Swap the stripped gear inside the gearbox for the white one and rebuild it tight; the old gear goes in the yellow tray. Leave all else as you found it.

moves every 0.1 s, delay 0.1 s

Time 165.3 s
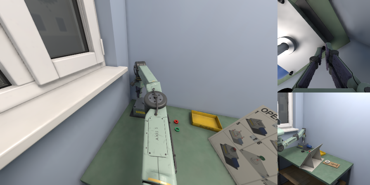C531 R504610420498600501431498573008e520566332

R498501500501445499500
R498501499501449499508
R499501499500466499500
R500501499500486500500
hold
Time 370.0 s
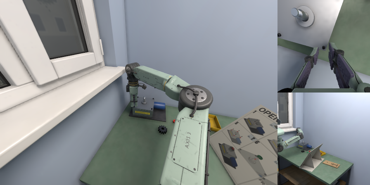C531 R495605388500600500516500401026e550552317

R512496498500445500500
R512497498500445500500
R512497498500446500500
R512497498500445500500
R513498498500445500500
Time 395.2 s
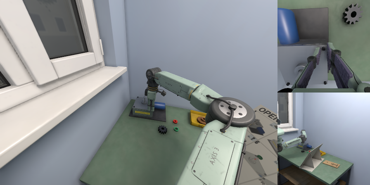C531 R524610381500600500474500403016e569555303

R500500497500451500500
R501500497500440500500
R501500497500439500500
R502500497500438500500
R503500497500438500500
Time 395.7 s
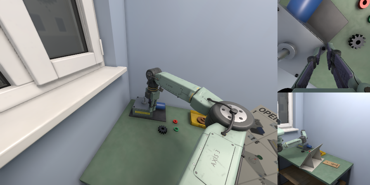C531 R524610380500600500559500419016e571559303

R503500498500437500500
R503500499500438500500
R503501500499438500500
R503500501500438500500
R503500501500438500500
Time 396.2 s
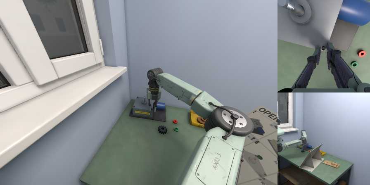C531 R526610379500600500598500517016e573564303

R503500501500437500500e501503500
R502500503500437500500e499497500
R501500503500438500500
R501500503500438500500
R501500504500438500500
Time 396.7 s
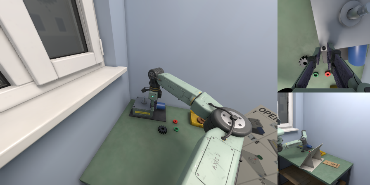C531 R527610380500600500527500596016e573565304

R500500504500439500500e498497501
R499500503500437500500e498494500
R498500502500437500500
R497500502500438500500
R497500502500438500500
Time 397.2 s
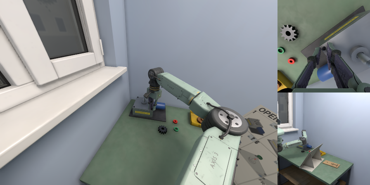C531 R527610382499600500426500567016e572566305

R497500501500442500491
R498501501500461500500
R500500501500483500500
hold
hold
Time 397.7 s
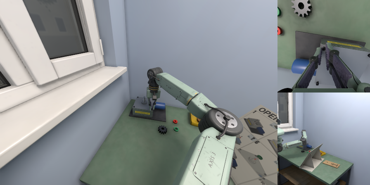C531 R526610382499600499400499504009e571569307

hold
R501500500501525500500e500482495
R503500500501550500500
R503500499500562500500
R503500498500563500500
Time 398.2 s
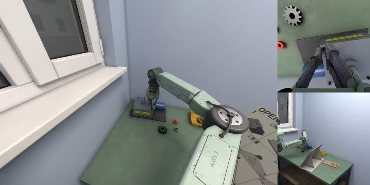C531 R527611382499600500412499547009e571564305

R503500498500562499500
R502500497500562499500
R501500497500561500500e501494496
R501500497500561500500
R500500497500562500500
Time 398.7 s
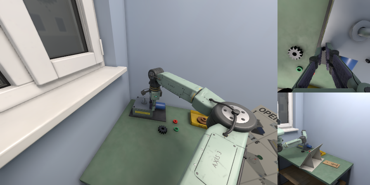C531 R527610381500600500503500600009e572559303

R499500497500563500500
R499500497500562500500
R498500497500561500500e498490498
R498500498500561500500e498495500
R497500499499561500500e499502502
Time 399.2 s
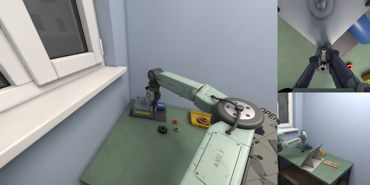C531 R527611380500600501587500550009e571554301

R497500499499561500500e498501503
R497500500500561500500e499502503
R497500501500562500500e498502503
R497500501500563500500
R498500502500561500500e497500503
